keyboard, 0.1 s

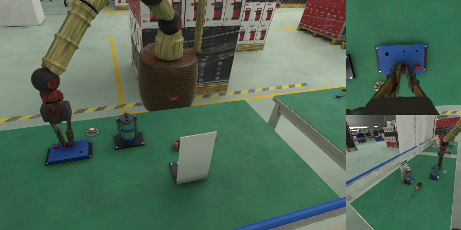R -403 632 641, 0 100 0, -96 0 -27, 15. Base. Camera 677, 3 60 80, 100 -4 0

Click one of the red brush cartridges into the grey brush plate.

> r11 x7
